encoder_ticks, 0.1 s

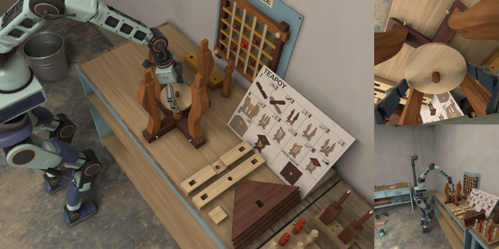R joints 55 42 25 95 -35 34 32, 509 -372 169, 19 -19 -96, 68 73 -1, 138. Torso joints 349. Base. Camera -38 -1112 1247, 37 46 -81, 79 -61 1
2674,2531,2338,3124,1654,2439,2412,138,349,0,0,2048

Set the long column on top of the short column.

2678,2523,2343,3124,1659,2447,2407,138,349,0,0,2048
